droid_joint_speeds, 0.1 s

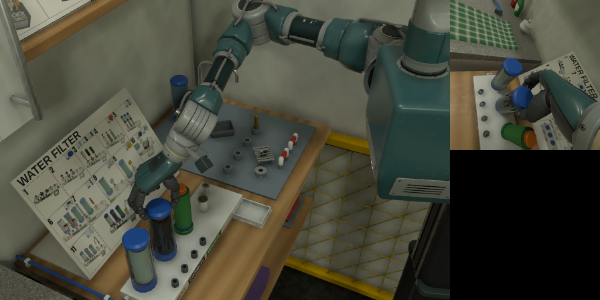R joints 88 36 -108 109 48 -51 63, 530 -1 189, -1 0 -100, 88 48 -1, 51, tips 14 14 124, 23 80 125, 6 79 125, -10 41 57, -22 42 51. Torso joints 851. Base. Camera 282 708 962, 10 -76 -64, -99 -12 -2

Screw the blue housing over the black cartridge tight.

[-0.14, -0.52, 0.14, -0.05, -0.22, -1.56, 1.89, 0.63, 0.000, 0.000, 0.000, 0.000, 0.000, 0.000, 0.000, 0.000, 0.000, 0.003, 0.018, -0.008, 0.000, 0.000, 0.000, 0.000, 0.000, 0.000, 0.00]
